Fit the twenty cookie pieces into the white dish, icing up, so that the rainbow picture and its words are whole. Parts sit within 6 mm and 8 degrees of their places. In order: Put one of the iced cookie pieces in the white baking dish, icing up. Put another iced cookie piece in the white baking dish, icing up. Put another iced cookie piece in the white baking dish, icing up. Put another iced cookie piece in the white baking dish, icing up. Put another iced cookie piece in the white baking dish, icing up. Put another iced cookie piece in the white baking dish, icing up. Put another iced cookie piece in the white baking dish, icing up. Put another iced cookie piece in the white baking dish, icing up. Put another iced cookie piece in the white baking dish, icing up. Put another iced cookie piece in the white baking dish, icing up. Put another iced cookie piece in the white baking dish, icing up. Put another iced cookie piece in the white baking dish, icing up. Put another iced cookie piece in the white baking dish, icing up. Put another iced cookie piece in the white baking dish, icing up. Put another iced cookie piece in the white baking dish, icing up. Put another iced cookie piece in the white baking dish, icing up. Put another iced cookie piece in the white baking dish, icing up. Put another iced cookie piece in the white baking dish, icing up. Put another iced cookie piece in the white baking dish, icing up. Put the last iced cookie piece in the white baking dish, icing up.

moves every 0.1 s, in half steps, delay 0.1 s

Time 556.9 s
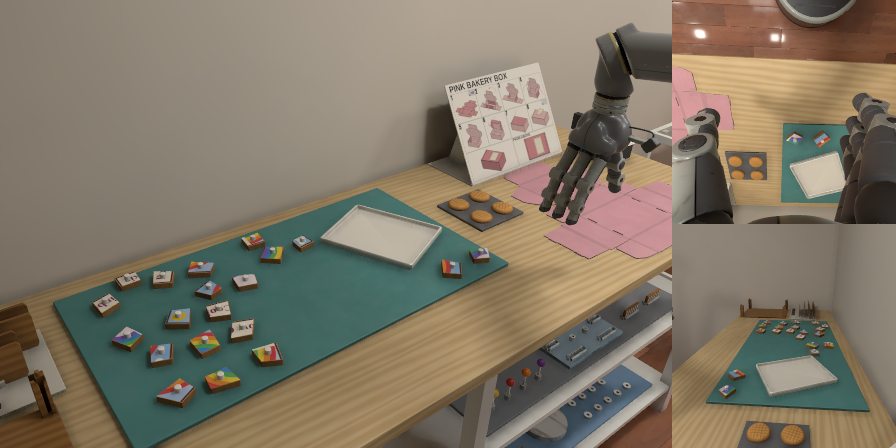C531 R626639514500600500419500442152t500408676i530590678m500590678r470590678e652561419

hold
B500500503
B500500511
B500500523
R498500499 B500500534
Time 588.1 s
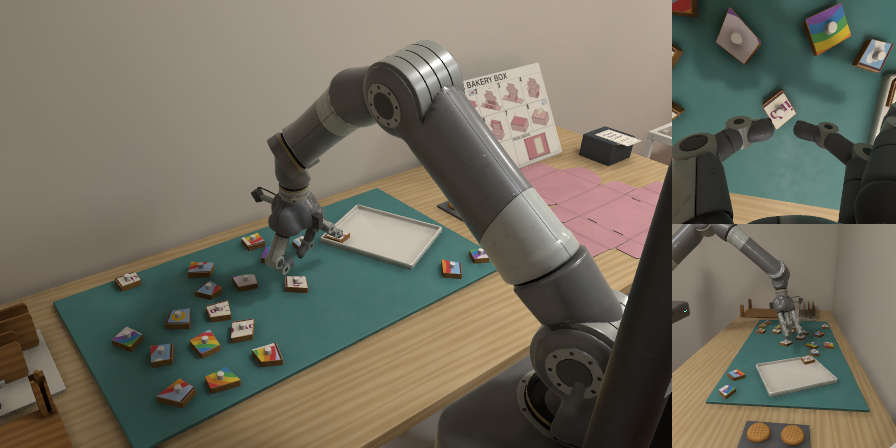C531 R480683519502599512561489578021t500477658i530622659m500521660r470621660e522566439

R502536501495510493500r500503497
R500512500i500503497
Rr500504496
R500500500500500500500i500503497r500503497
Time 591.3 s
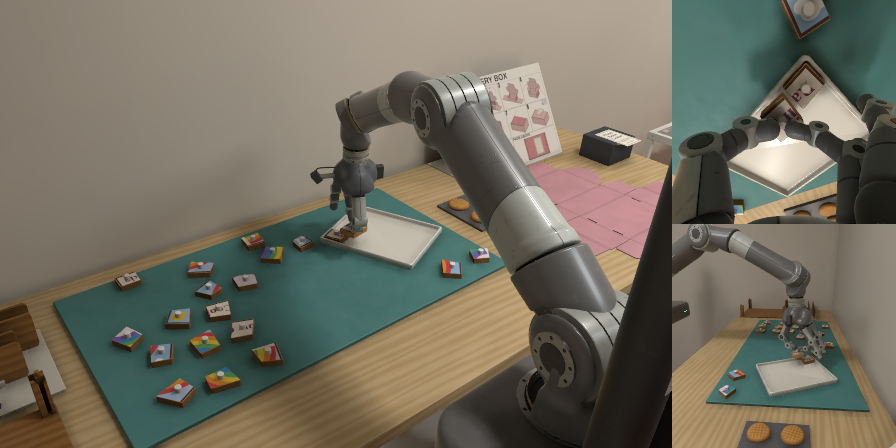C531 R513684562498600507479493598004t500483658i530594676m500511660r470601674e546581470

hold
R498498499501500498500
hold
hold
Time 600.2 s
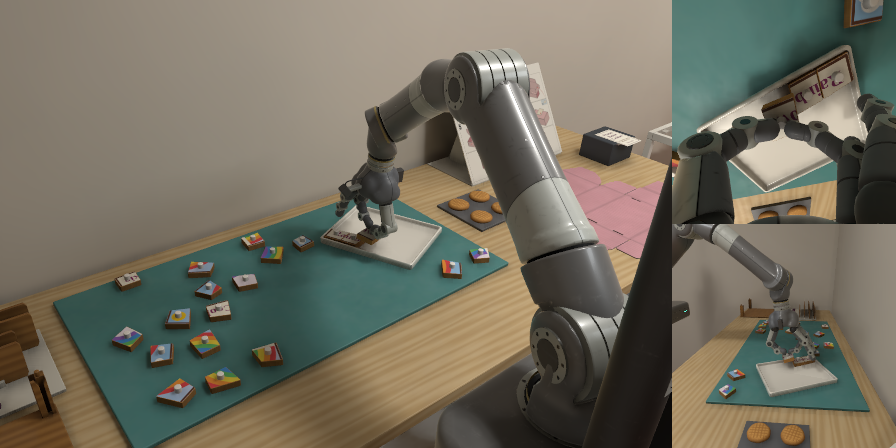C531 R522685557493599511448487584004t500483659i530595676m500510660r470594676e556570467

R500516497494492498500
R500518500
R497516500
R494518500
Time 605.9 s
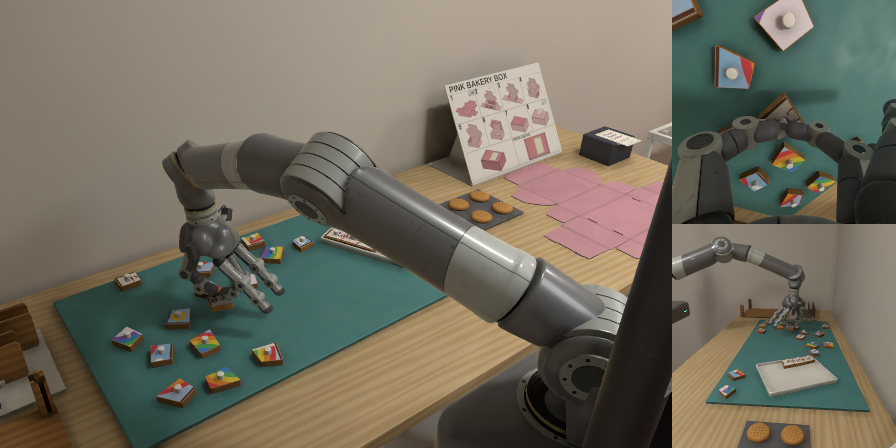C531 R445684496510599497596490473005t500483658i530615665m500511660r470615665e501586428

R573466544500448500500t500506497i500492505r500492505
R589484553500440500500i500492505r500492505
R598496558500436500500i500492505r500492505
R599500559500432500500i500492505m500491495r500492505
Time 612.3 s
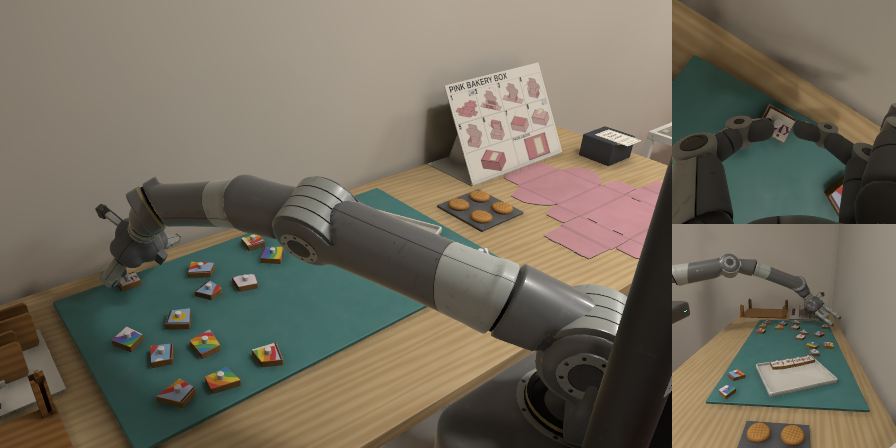C531 R388690521456578544547479586021t500477658i530622659m500521660r470623659e495610433

hold
hold
hold
hold
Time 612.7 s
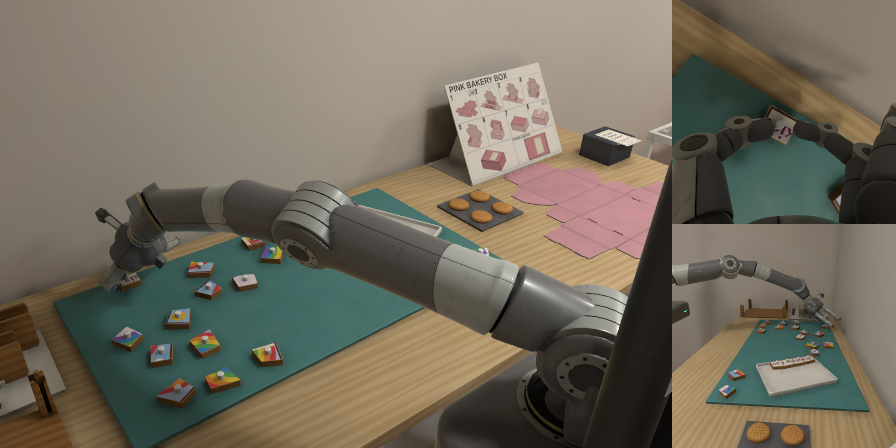C531 R388690521455578544547479586021t500477658i530622659m500521660r470623659e495609433

R502500501
R502500504
hold
hold
hold
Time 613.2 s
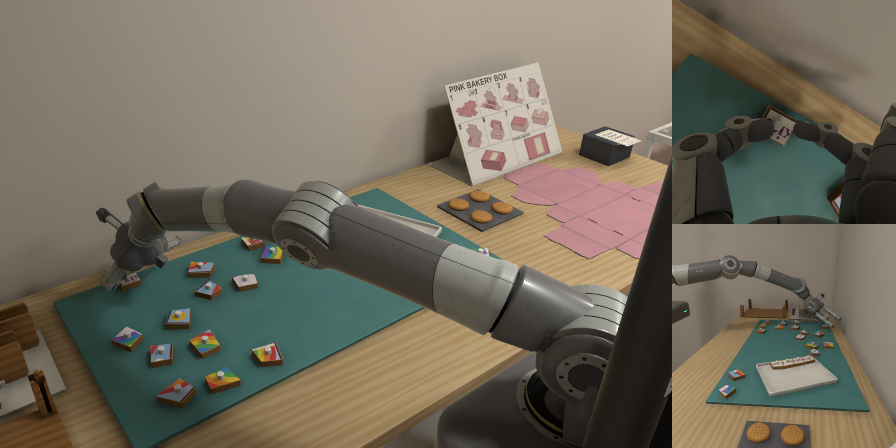C531 R388690521455578544547479586021t500477658i530622659m500521660r470623659e495609434

R501510498t500505500i500502498m500494500r500502498
R500520500
R498520499t500505500
R500514500t500504500i500503497m500494500
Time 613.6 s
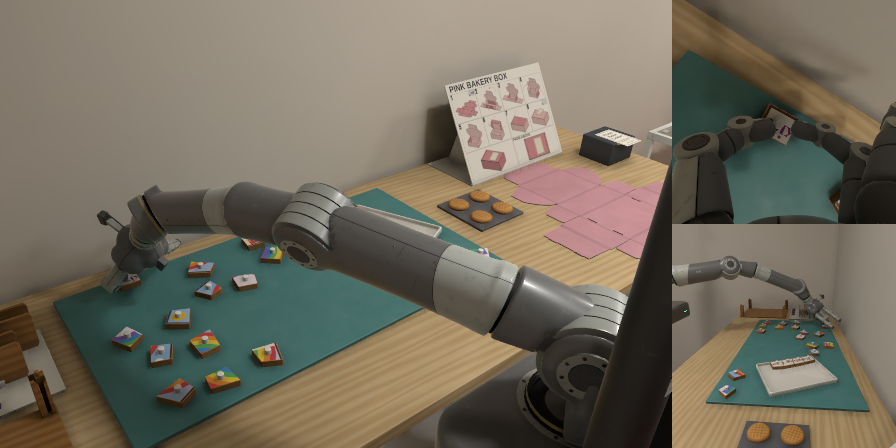C531 R388692521455578544547479586013t500480658i530621660m500516661r470622659e495611434

Rt500504500m500494500
Rm500494500
Rt500499500m500494500
Rt500500499i500503497m500497498r500502498
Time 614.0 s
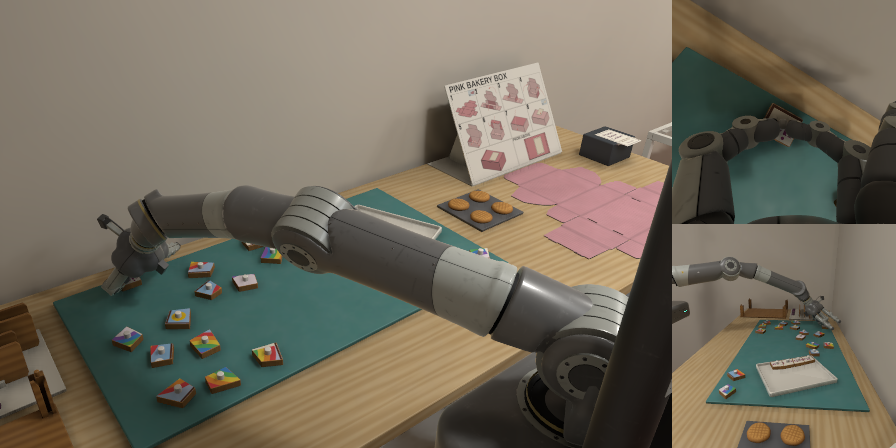C531 R388693521455578544547479586005t500483659i530621660m500512661r470622659e495611434

Rt500503498i500501499m500494496r500499501
R500502500t500505497i500496503m500493495r500495504
R500488500i500493505r500492506
R503470500i500493505r500491507
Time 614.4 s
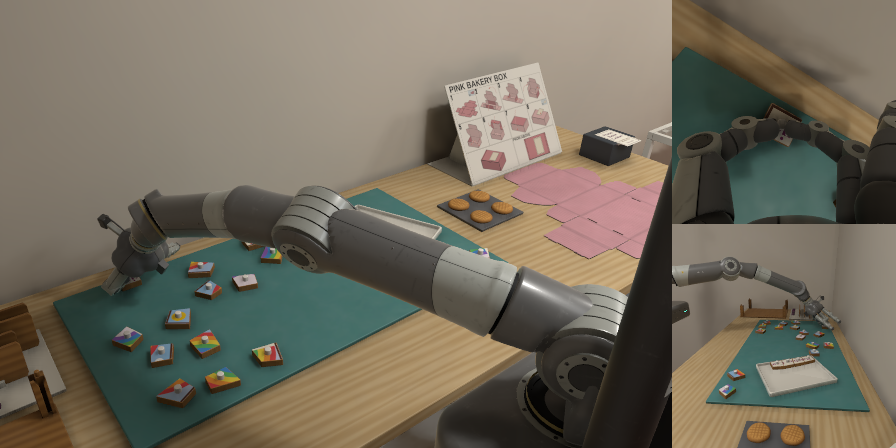C531 R388693521455578544547479586005t500483658i530616664m500511661r470619662e495611434

R514450502500494500500t500504498i500497502m500495497r500492506
R531442503500490500500t500503499i500503498m500496498r500494504
R559452508500482500500i500506496r500499500
R580470508500476500500t500504498m500495497r500500499
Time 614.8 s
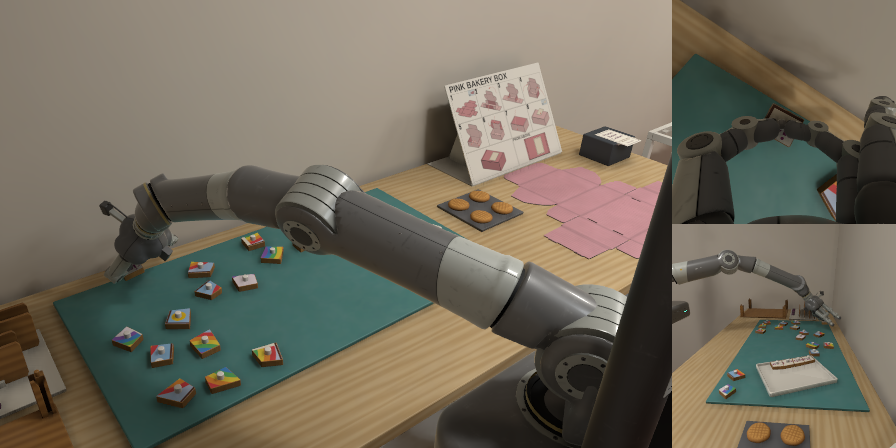C531 R393683521453578542542478588005t500483658i530608670m500510660r470609669e500595435

R591482508499472502500i500502499m500494497r500497502
R597492507497468500500t500505497i500498501r500492505
R600498507498466499500i500497502m500493496r500492505e600442568
R603500510498466499500t500506497i500496502m500492496r500494503e597456560
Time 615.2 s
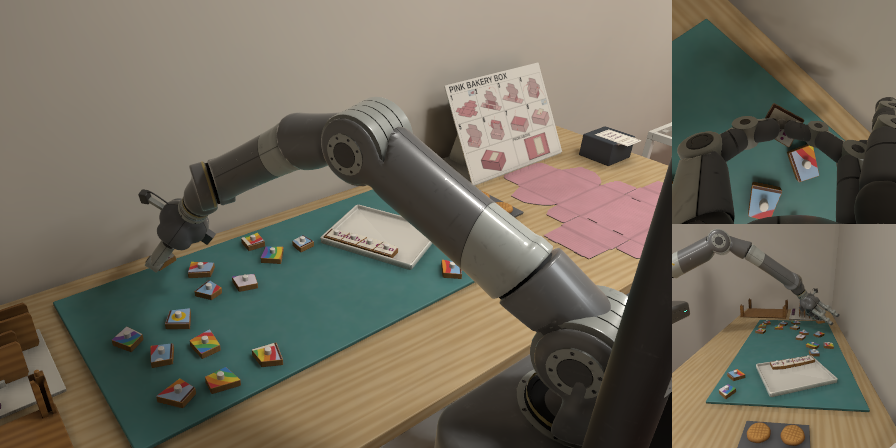C531 R413680523445578531522478595004t500483658i530610669m500511660r470605672e521577449

R604500508497466500500i500495503r500496502e595468555
R606500512497466500500i500495503r500496502e593476551
R609500512497464500500i500494503r500495502e596486551
R611500512497462500500
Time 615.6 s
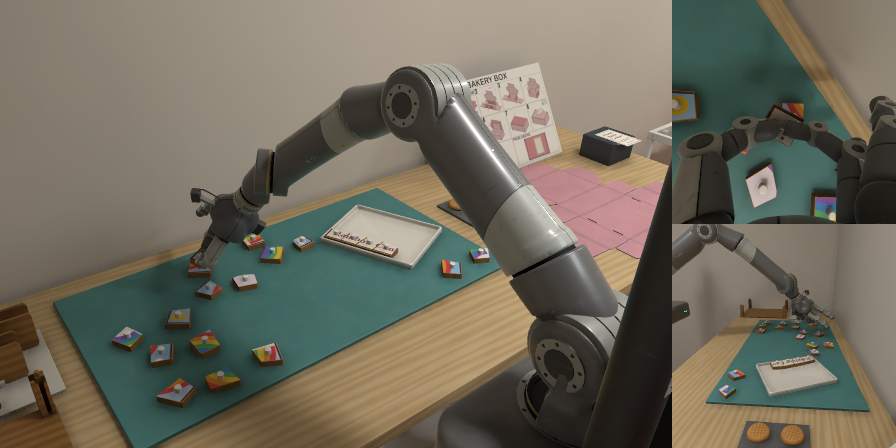C531 R436680525439578516497478597004t500483658i530605672m500511661r470599674e541570460

R619500513497460500500i500496502r500496501
R626500514497460500500i500495502
R626502514497460500500
R621504512497460500500i500496502
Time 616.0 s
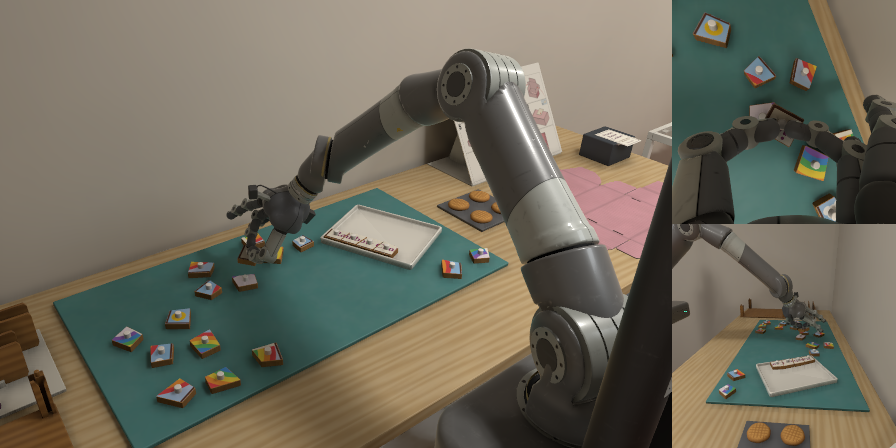C531 R462679527437578497468478592004t500483658i530599675m500511661r470594676e562570468

R613510513497462500500i500497501
R593518512498470499500
R564536508497480497500
R536536504497488500500
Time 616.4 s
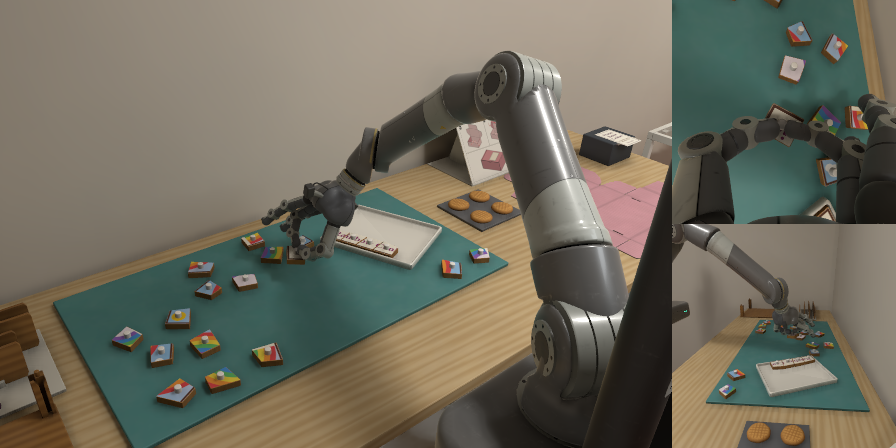C531 R484682529440578482446478581004t500483658i530595676m500511661r470594676e572575474

R514522502
R504504501498500499500t500504498m500494497
R500500500500500497500t500503498i500503499m500496498r500504499
Ri500507497r500507497
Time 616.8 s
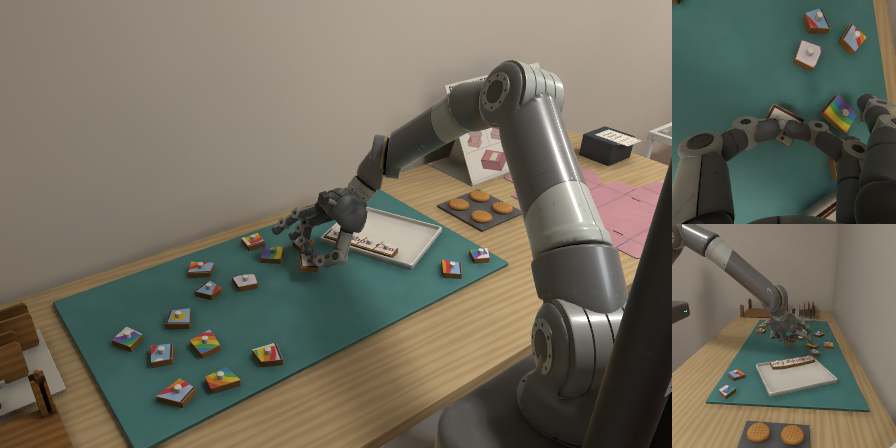C531 R487686529441578479443479580004t500483658i530595676m500511661r470594676e572577475

Ri500509496r500509496
Ri500508496r500507496
hold
R500500497i500504498r500504498
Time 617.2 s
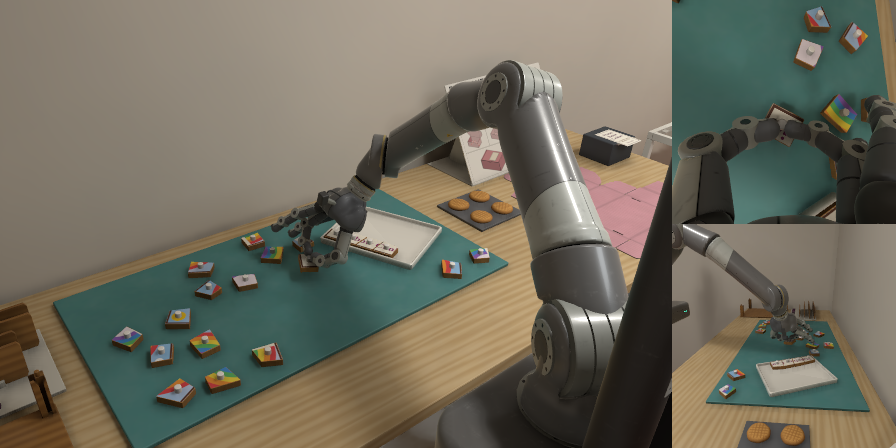C531 R487686529441578479443479579004t500483658i530604672m500511661r470604672e572577475

R500500497
hold
hold
R500508500497500497500
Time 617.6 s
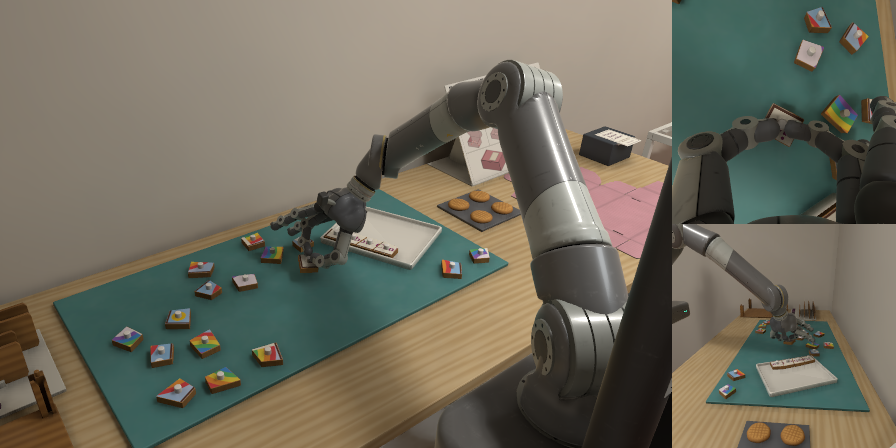C531 R487686529441578479443479579004t500483658i530607670m500511661r470607670e572577475

R501518498494500495500
R500526497
R500526500
R500520500
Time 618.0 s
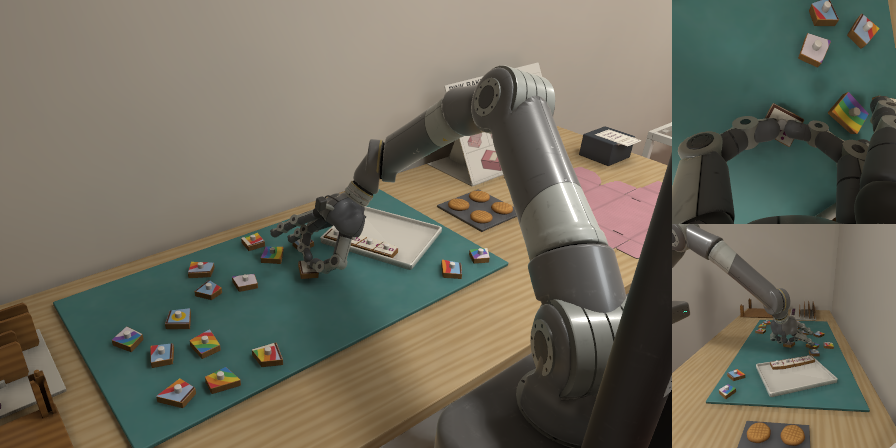C531 R487691529443579476443482580004t500483658i530607670m500511661r470607670e570580477

R500512500
R500506500
hold
hold
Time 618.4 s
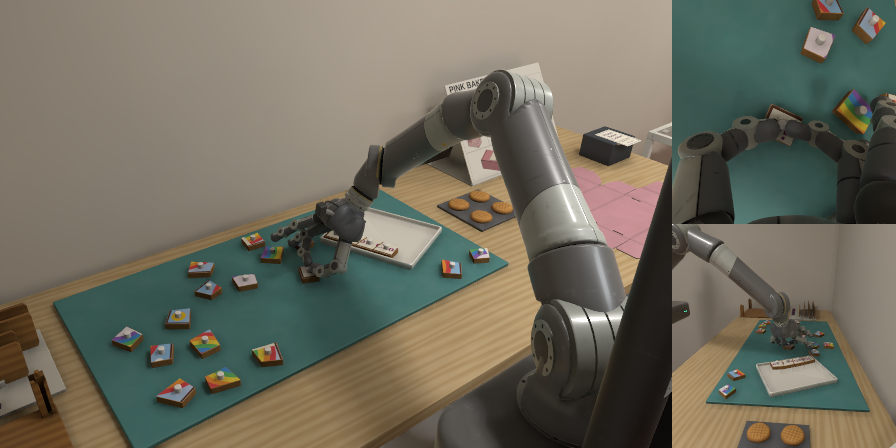C531 R487693529443579476443482580005t500483658i530607670m500511661r470607670e570581477

hold
Rt500502499i500500499m500496497
R501498498502500501500t500501500i500500499m500499499
Rt500499500i500501500m500501500
R500496500503500500500t500497500i500501500m500502500
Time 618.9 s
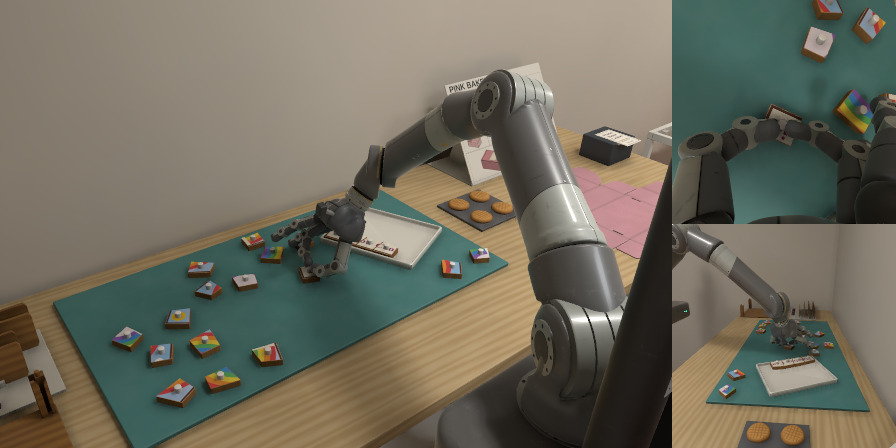C531 R487693529443579477443482580005t500483658i530607670m500512661r470607670e571581477

R499486502500500500500t500496500m500504500
R498474499497502497500t500492500i500505496m500510500r500507496
R500464500498508496500t500495500i500511492m500508499r500512492
R500456497502516494500t500497500i500513490r500512491
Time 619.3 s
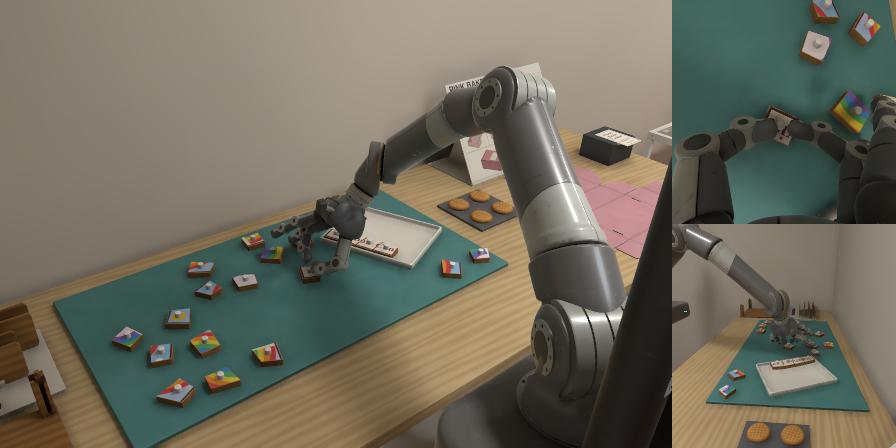C531 R487689529443579478444483581016t500478658i530610668m500518661r470611668e570577475

R500460497506532487500i500511492
R498472496507546480500i500507494r500505496
R495486493505554476500i500504496r500505496
R497496495504558474500i500502498
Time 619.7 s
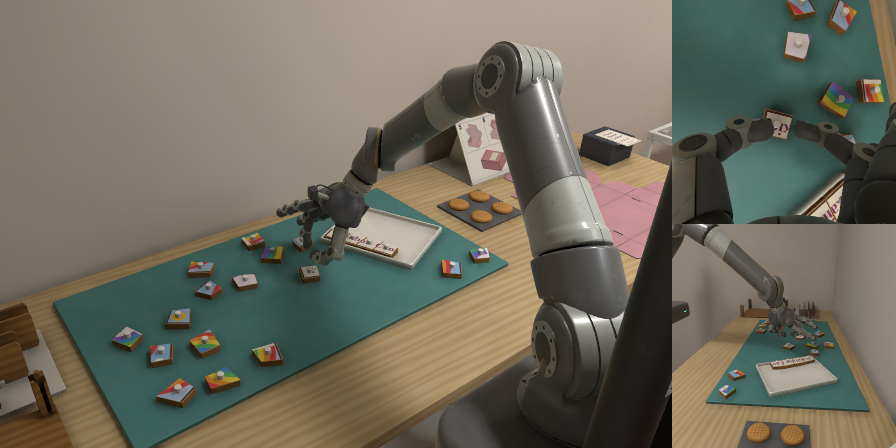C531 R487682529449586496466484593021t500477658i530623659m500521660r470619662e564562462

R497498497502556476500r500505496
R497498497501550477500
R496500499498548477500
R496500499496550478500r500502498
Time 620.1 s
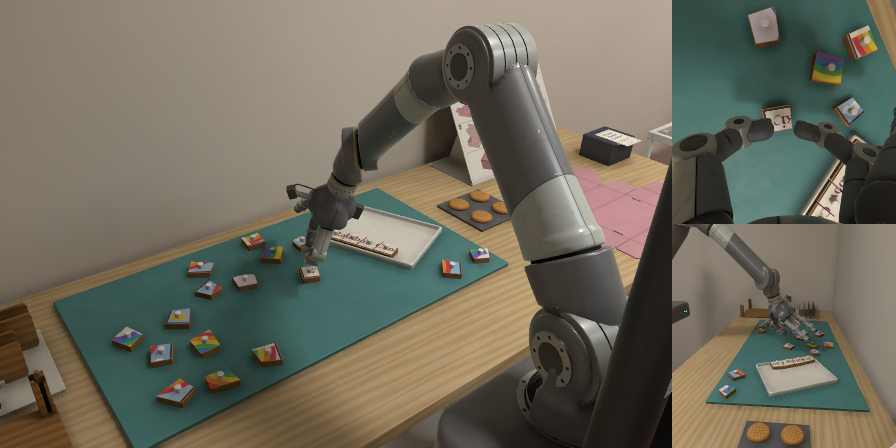C531 R487681528467593514504486599021t500477658i530624657m500521660r470623659e547557449

R494500500494552476500
R494500500490556475500
R494502500488558474500r500503497
R496508502487556475500
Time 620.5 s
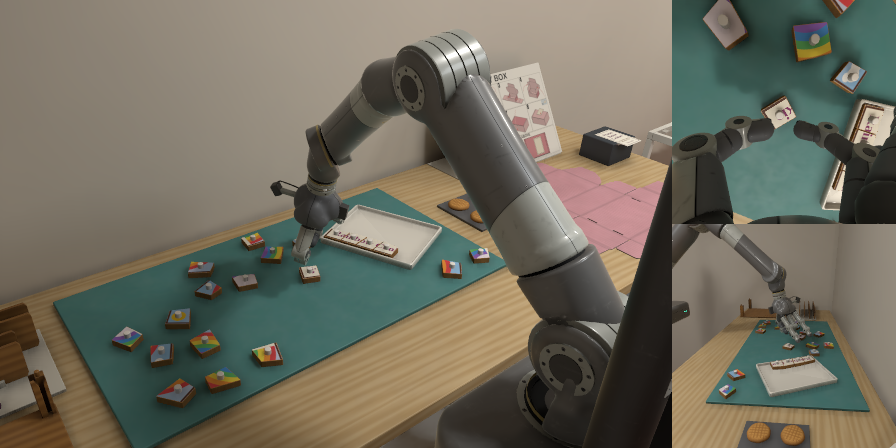C531 R487681529490598517542489590021t500477658i530624657m500521660r470623659e529562442

R496516502487550481500
R497534503489536488500
R500548503494522492500
R502534501497510495500
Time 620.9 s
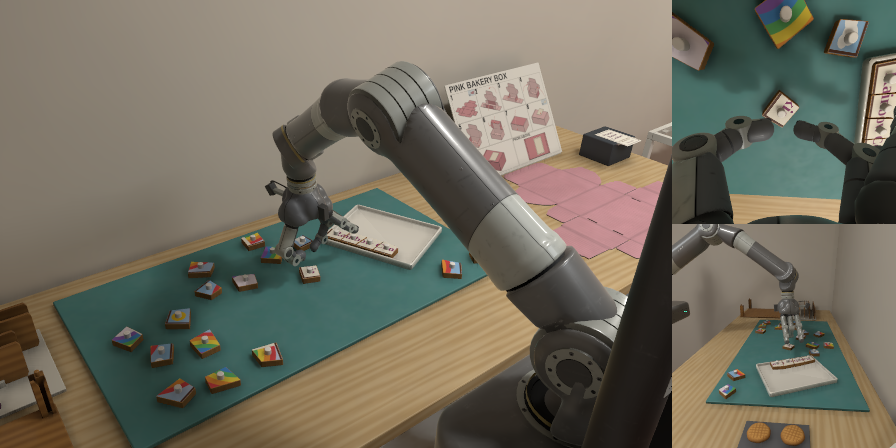C531 R486686529506599509568489572021t500477658i530624657m500521660r470622659e519574444

R498512499498502499500
hold
hold
R503506497t500504500m500496500r500502498
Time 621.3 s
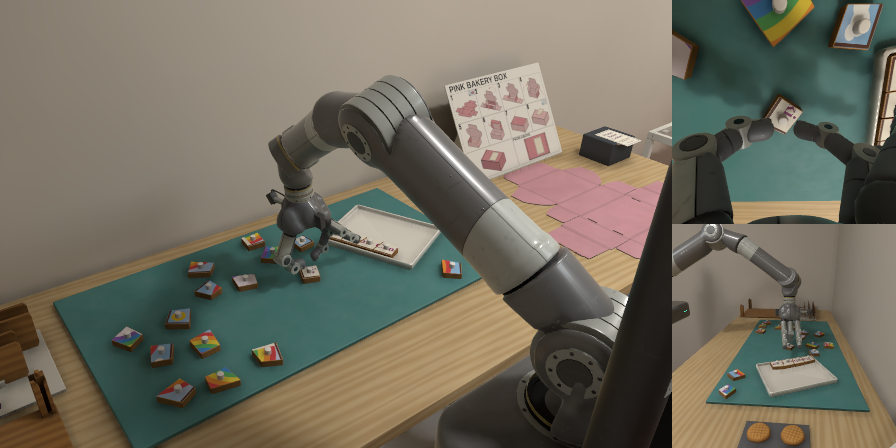C531 R486689529508599508570489570021t500477658i530624657m500521660r470622659e518575444

R505512494t500505500m500495500
R505514497m500495500
R503514500t500504500m500495500
R500512500t500503500m500495500
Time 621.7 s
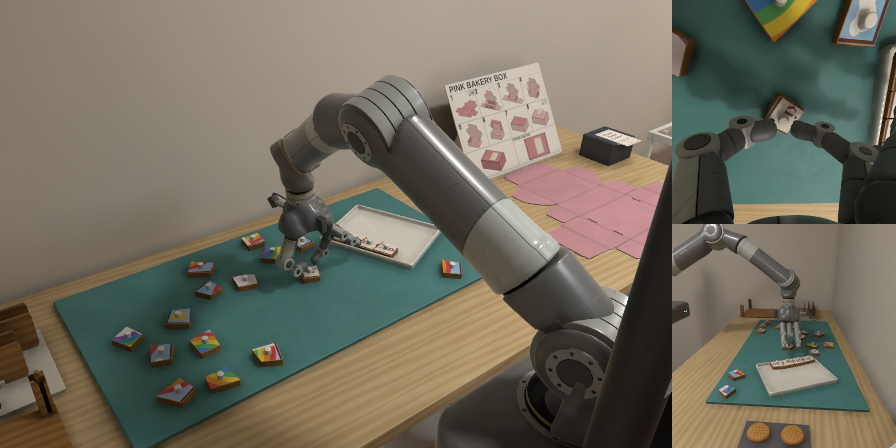C531 R487692528508599508570489570012t500481658i530624657m500516660r470621660e518575445

R500508500t500503500m500495500
R500502500t500504500m500495500
Rt500504500m500500499
Rt500500499m500498499
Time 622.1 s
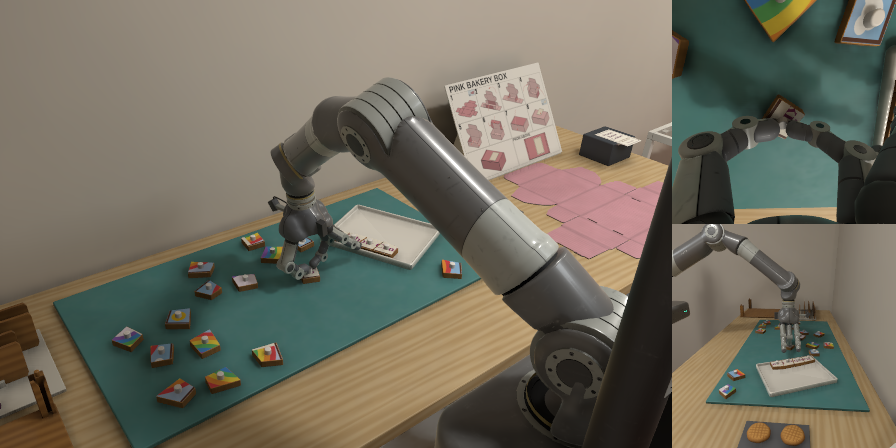C531 R487693528508599508570489570005t500483659i530624657m500512661r470621660e518576445

R500498500t500501498i500496504m500495497r500501499
R500486500t500501498i500493506m500494497r500498502
R503470500500498500500t500503498i500493506m500494497r500496503
R515454505500494500500t500504498i500493506m500494497r500495504
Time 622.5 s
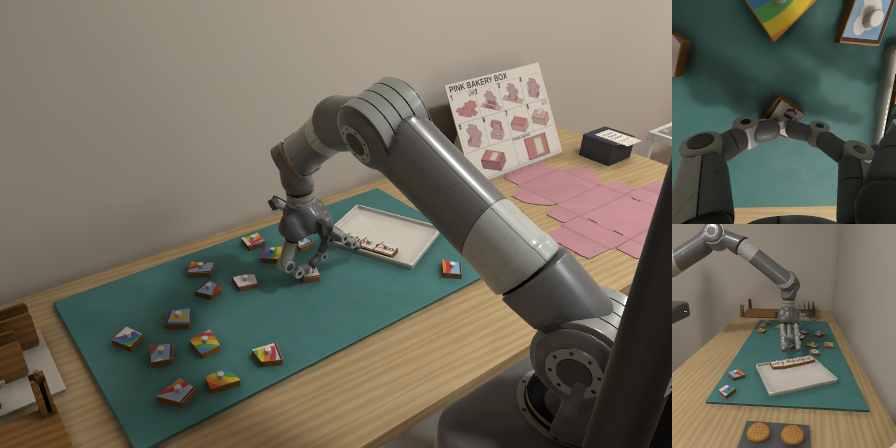C531 R487691528508599508570489571005t500483658i530620661m500511660r470620662e519574444

R532448509500488500500i500492506m500493497r500495504
R561456518499474502500t500505497i500492506m500492496r500492506
R588470526497462500500
R607484532497456500500i500494504
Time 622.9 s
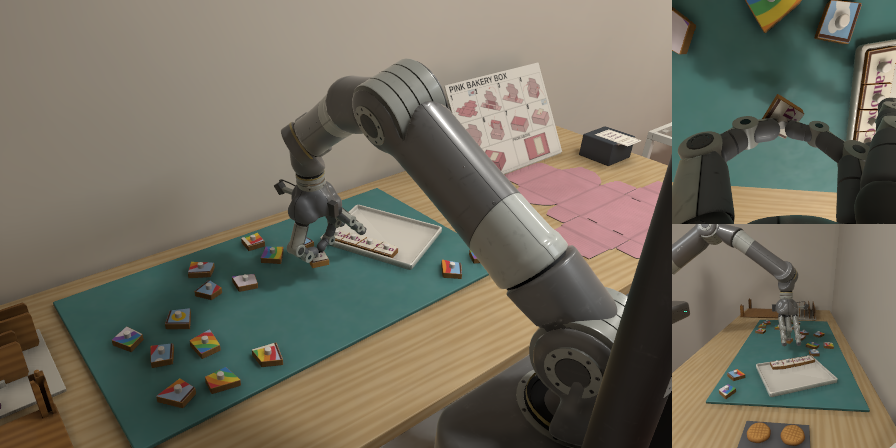C531 R497681531506599509558489581005t500483658i530611668m500511660r470612667e528566445

R614494533497452500500
R617498533499452502500i500496503r500497502
R616500534499452502500i500496502
R609504533497454500500i500498501
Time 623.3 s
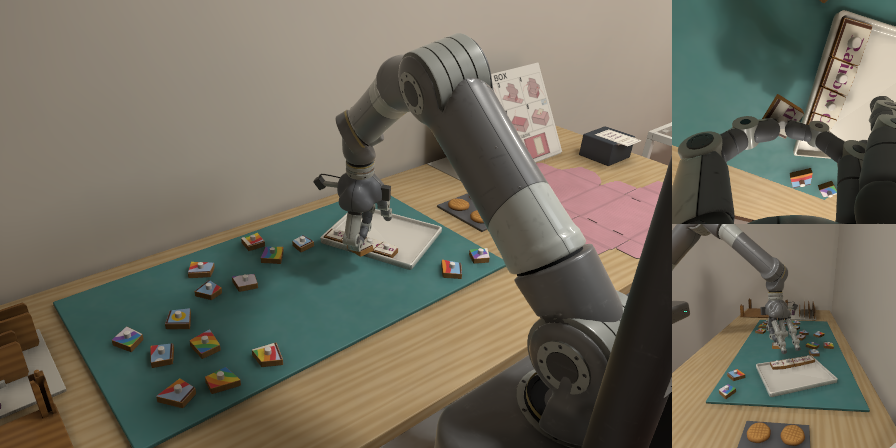C531 R522680539502600509525491596005t500483658i530607671m500511660r470608670e544560452

R596508527497460500500
R568516519498472499500i500498501
R541522511500482500500
R517516504
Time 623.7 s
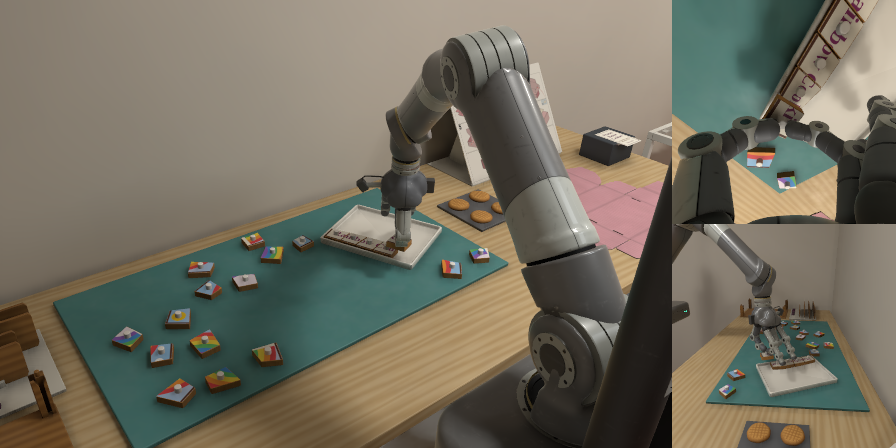C531 R540683544500600507499493600005t500483658i530604673m500511660r470607671e554561458

R504506501i500497501
R500500500501500498500
R500500500i500497501
Ri500496502
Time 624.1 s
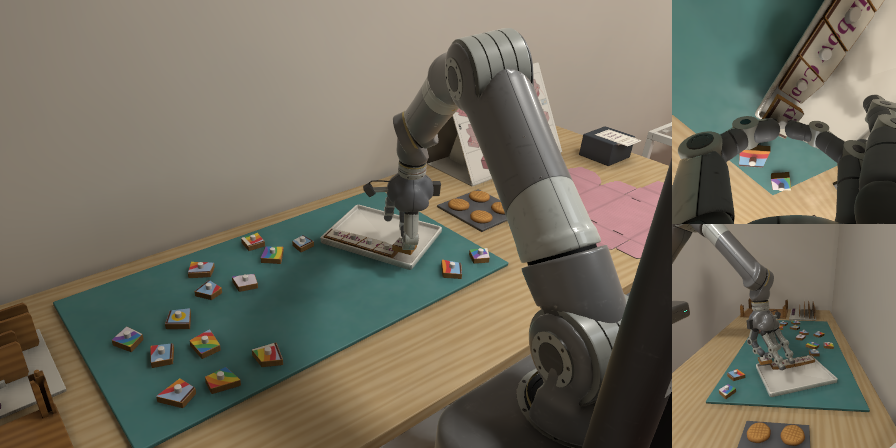C531 R542684545500600508496492600005t500483658i530600674m500511660r470607671e554561458

R503506500500502500500
R503514500499506502500i500496502
R500520500
R500518500
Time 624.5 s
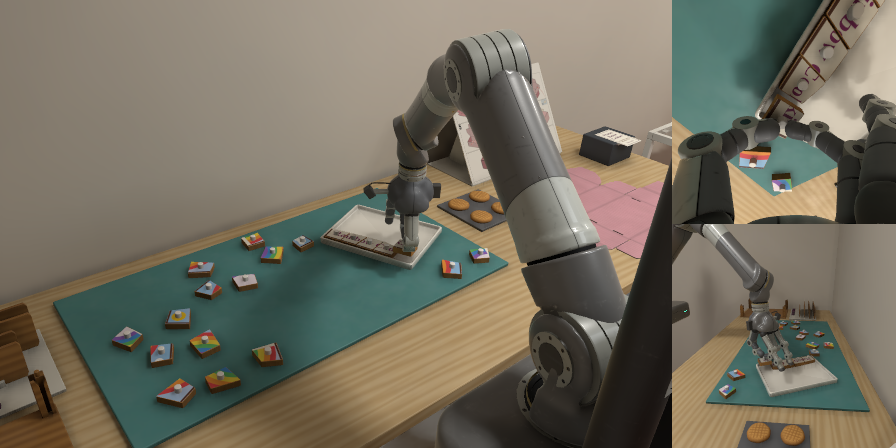C531 R542687545500600507499493600005t500483658i530596676m500511660r470607671e554562459

R498516499
R498516499
R498516499
R500512500
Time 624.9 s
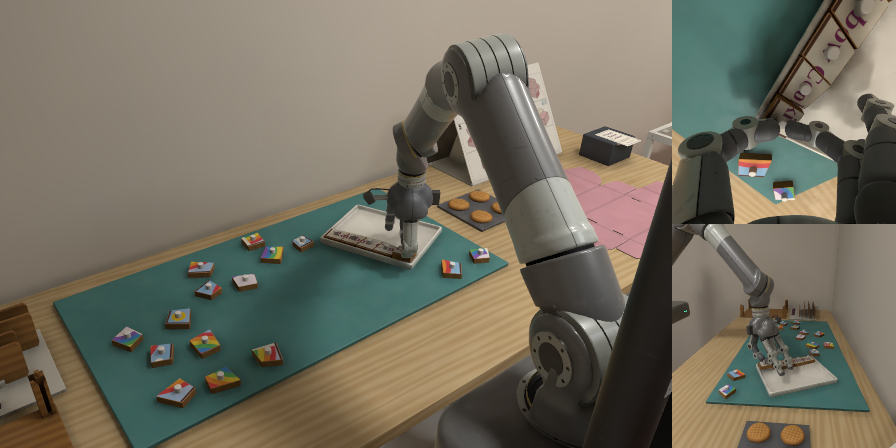C531 R542690545500600507499493600005t500483658i530595676m500511660r470607671e554564460

hold
R500500500
hold
hold
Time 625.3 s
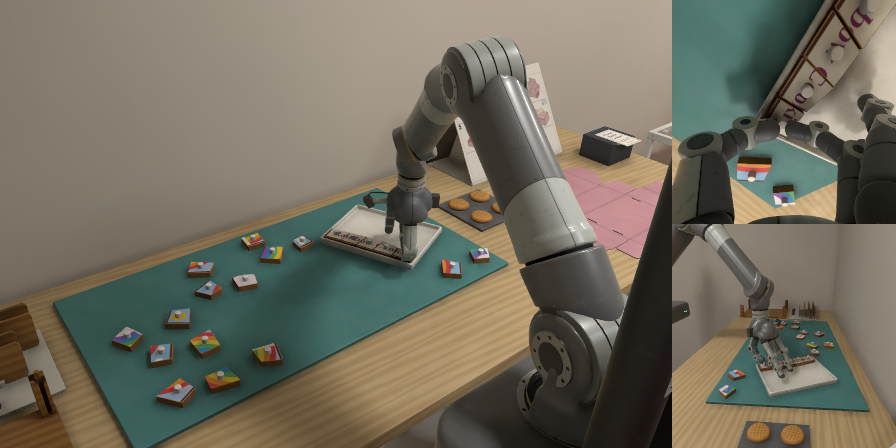C531 R542692545500600507499493600005t500483658i530595676m500511660r470607671e553564461

R500500500501500498500t500503499m500496498
R500498500503500500500t500500501m500499500
R500498500503500500500t500498500m500502500
R501498498503500500500t500497500m500503500
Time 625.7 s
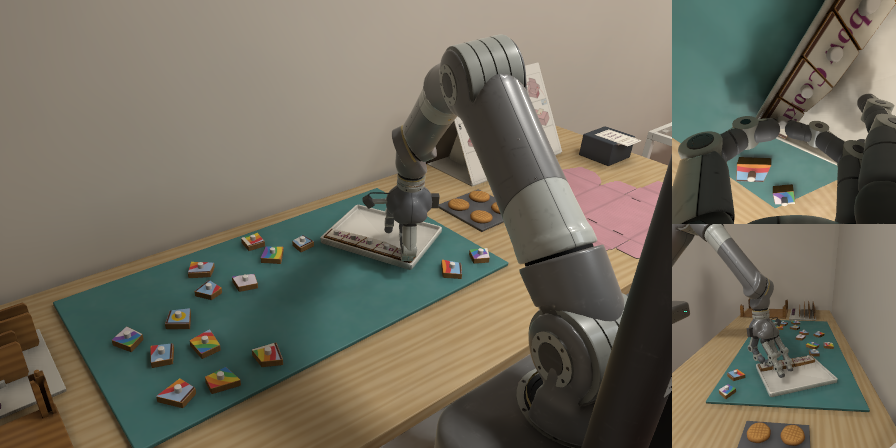C531 R542691545500600509499491600005t500483659i530595676m500511660r470607671e553564460

R500488500500500500500t500495500i500502499m500506500r500501499
R498476499497500500500t500494500i500515492m500509500r500509494
R491466489497506500500t500496500i500517491m500507500r500510493
R478462476498512499500t500498499i500516490r500511492
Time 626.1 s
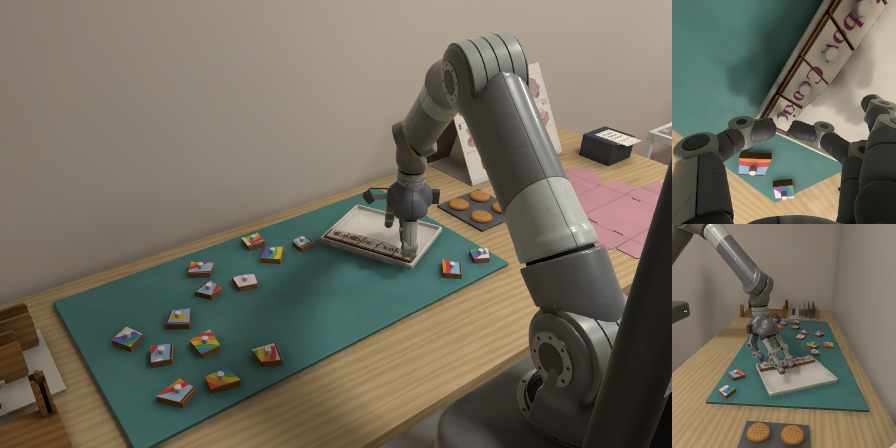C531 R541687544500600508501492600019t500478658i530607671m500519660r470614666e553562458

R457466452500524497500i500513491r500509493
R440478432501536498500i500510492
R426490420503542497500i500510492r500505495
R423496415501546496500r500504496
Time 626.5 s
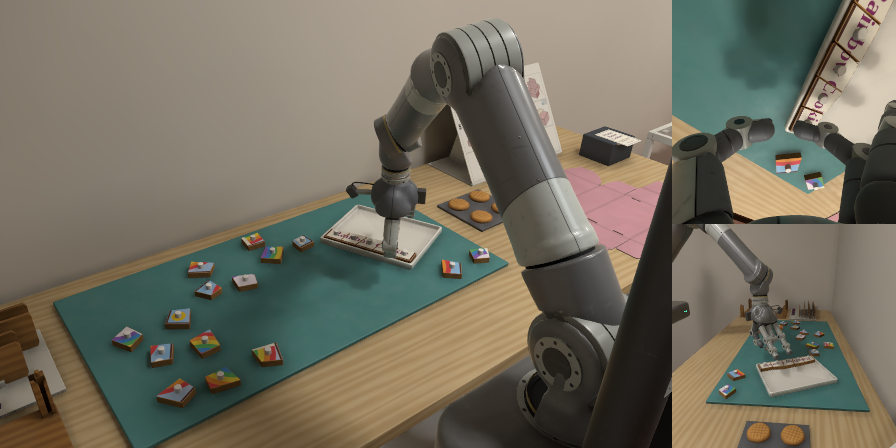C531 R529681530503600509525490596020t500477657i530619662m500521660r470621661e545555446

R420500412501548496500r500505496
R420500412501548496500i500503497
R420500412500548494500
R420500412500548494500r500501499
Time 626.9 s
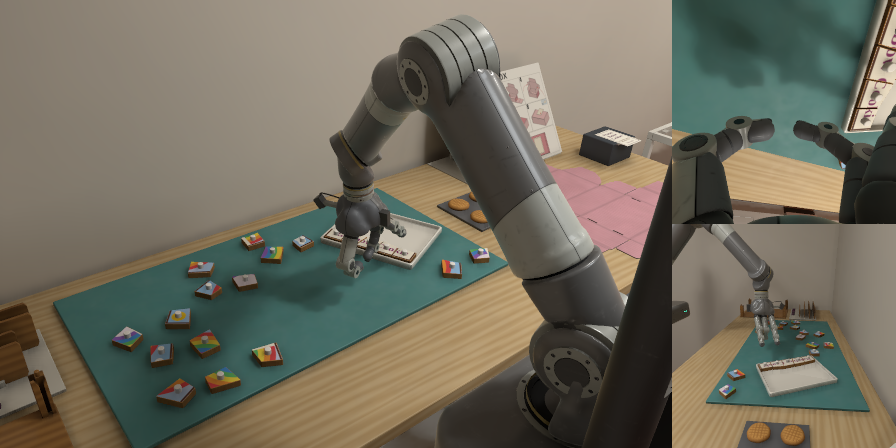C531 R512681510509599508559488580021t500477657i530623659m500521660r470625657e533553431

R420502412500548494500i500503497
R420500412498546496500
R420500412498546496500
R421502414498548496500
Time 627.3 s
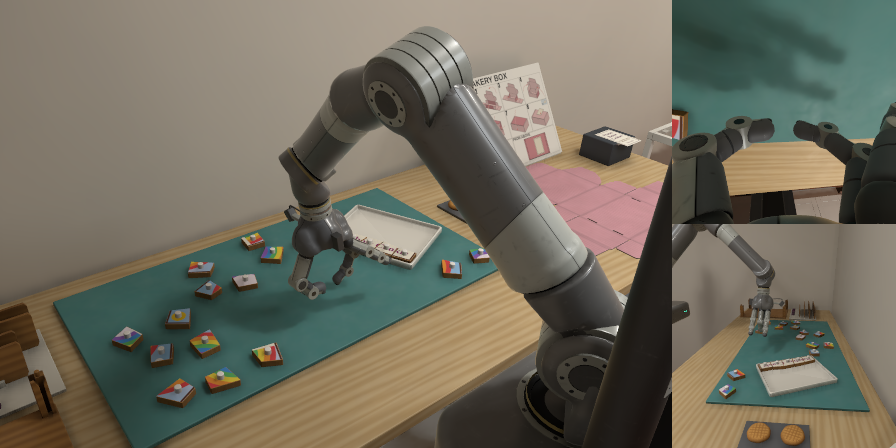C531 R495681490515599503583485554021t500477657i530622659m500521660r470625657e523555419

R420502412498548496500
R421502414498548496500
R427506419498544496500
R435514428497538497500
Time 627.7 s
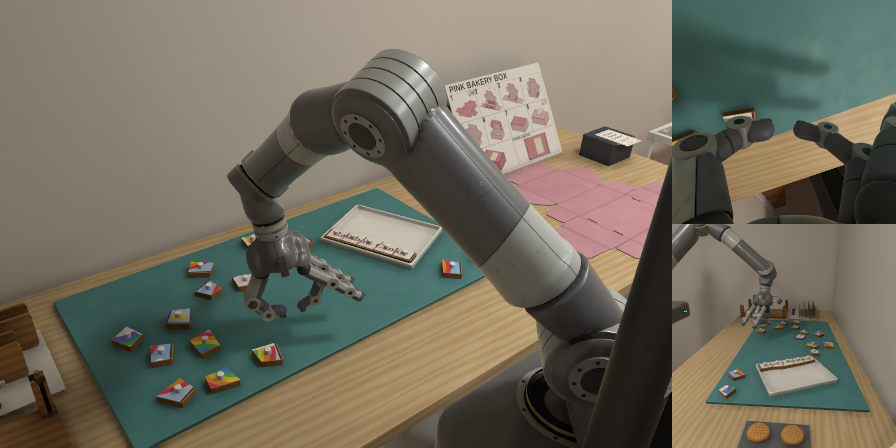C531 R478682471518598497596483521021t500477657i530622659m500521660r470625657e515559408

R454534449498528499500
R472546471497518500500
R489532488
hold
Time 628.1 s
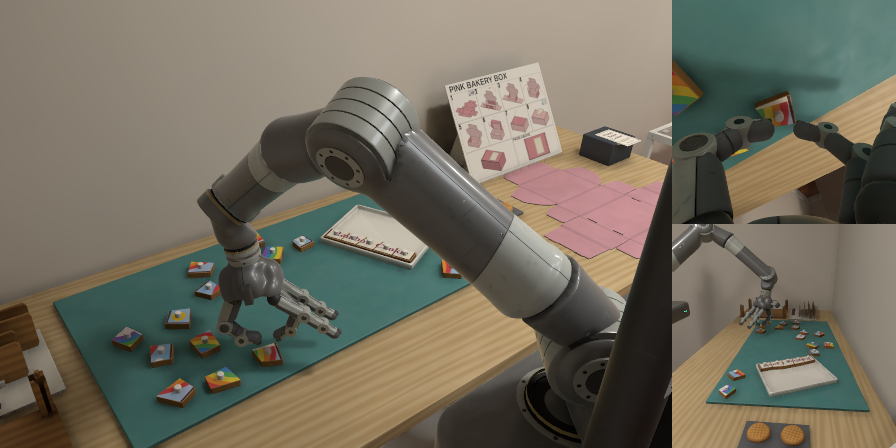C531 R471689463519598493598482506021t500477657i530622659m500521660r470625657e509564405

R501500498
hold
R500502500t500504501i500503497m500495500
R503510500t500505501
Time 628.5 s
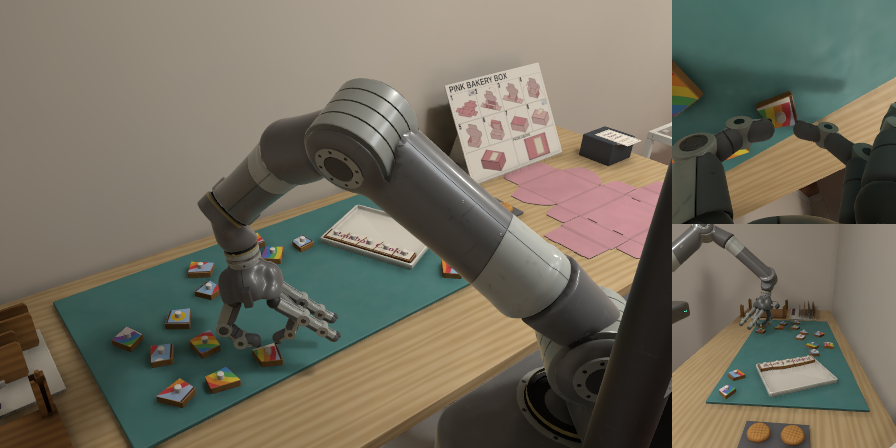C531 R471690463518598493598482506019t500477658i530622659m500520660r470625657e509564406

R504518498t500505500m500495500
R503518500t500504500i500503497m500495500
R502512501t500504500m500495500
Rm500495500
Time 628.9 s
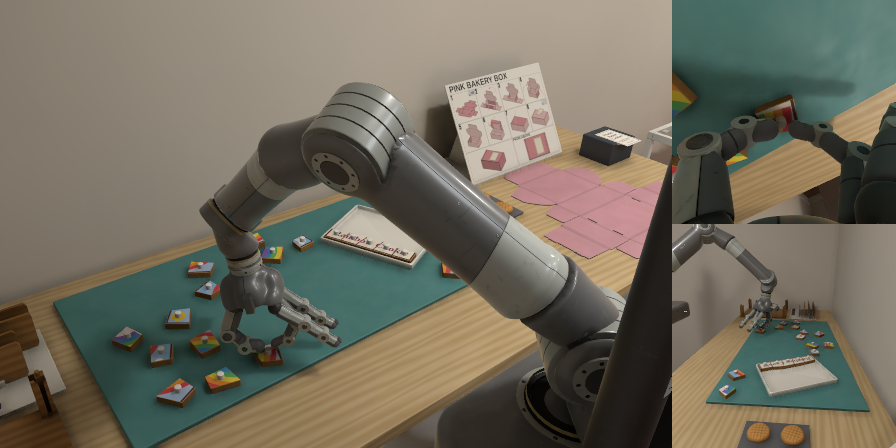C531 R471693462518598493598482507008t500483658i530621660m500514660r470625657e508566406

R500502500t500504500m500495500
Rt500500499m500499499
Rt500501498i500503497m500496497r500499501
Rt500503497i500499500m500493496r500495505
R500498500t500504497i500495504m500492495r500493506
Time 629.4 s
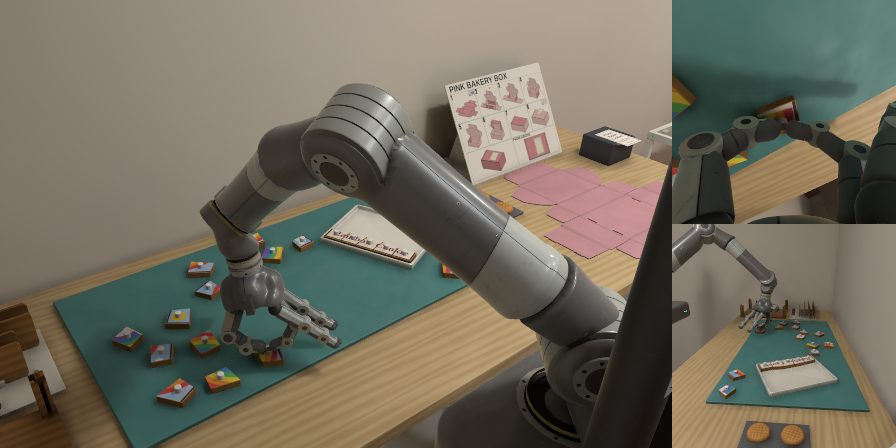C531 R471693462518598493598482507005t500483658i530619662m500512660r470624658e508566406

R500482500i500493505m500492496r500492507
R502466501t500505497i500494504r500491507
R505450512500492500500i500497502r500493505
R511444530500482500500i500500499r500494504
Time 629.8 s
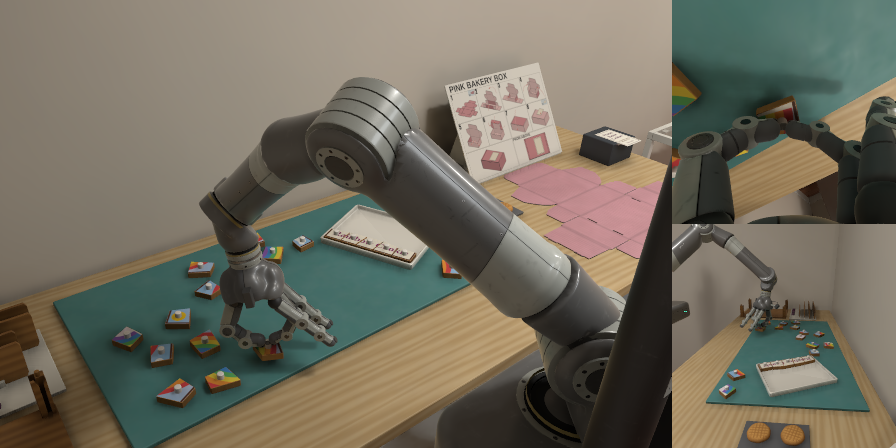C531 R472687464518598493598482509005t500483658i530606671m500512660r470612667e511563406

R518452558500468500500i500502499r500496503
R527468582500452500500r500495503
R534484598500442500500
R536494608500438500500r500498501
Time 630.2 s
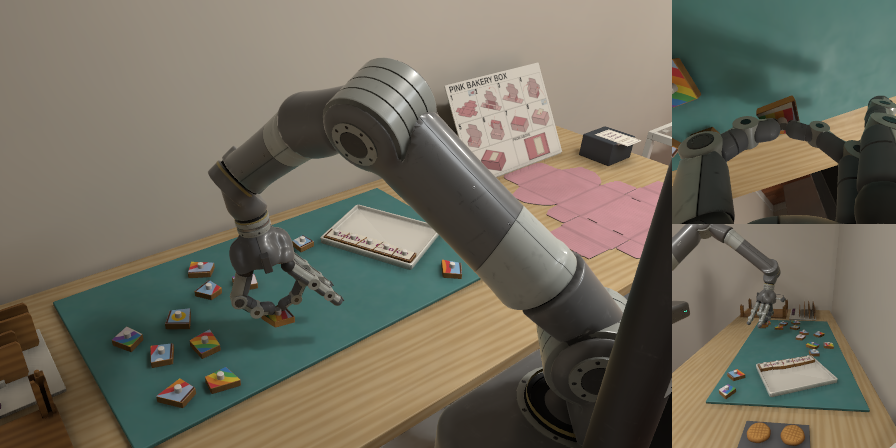C531 R477679481519598500589483541005t500483658i530607671m500512660r470606671e515560414

R538500609500436500500r500497501
R536500611500436503500m500492496r500497502
R538500609500436503500r500496502
R538500609502436501500r500495502
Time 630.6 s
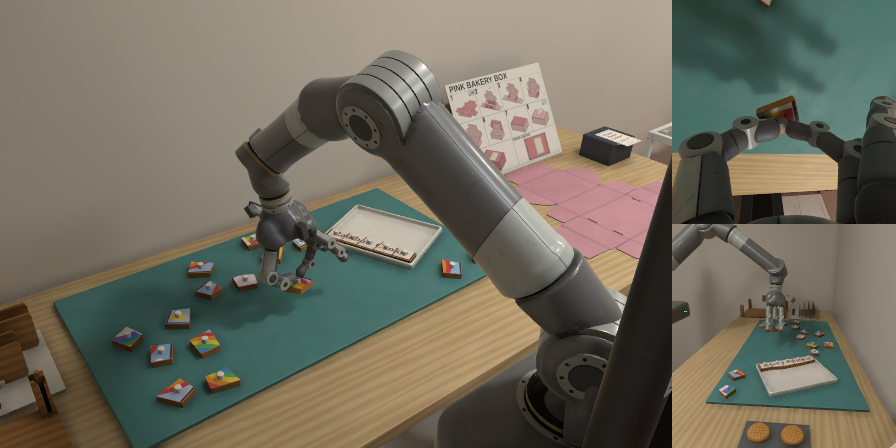C531 R485679505517598508559484579005t500483658i530607671m500512660r470603673e519562428

R536500608502436501500r500498501
R536500608499436502500r500497501
R539500611499436502500r500496502
R538500612502436501500
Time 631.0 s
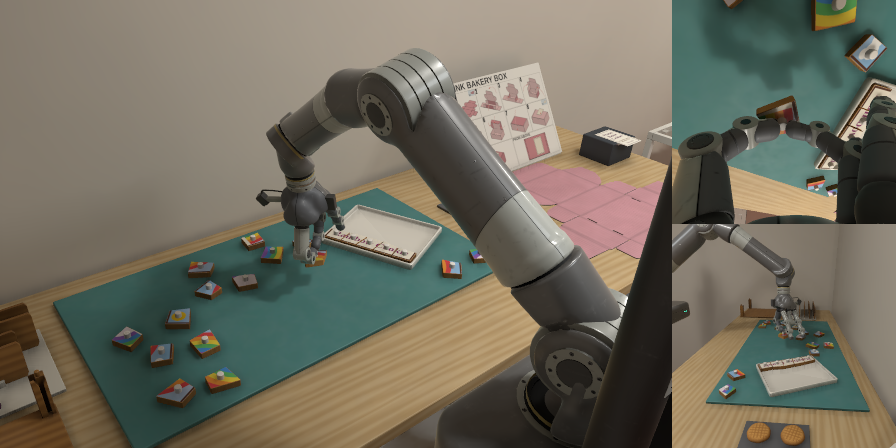C531 R492679530511598514514485598005t500483658i530607671m500512660r470598675e527566443

R538500609502436501500
R538498609500436503500
R538500612499436502500
R538502609500436500500
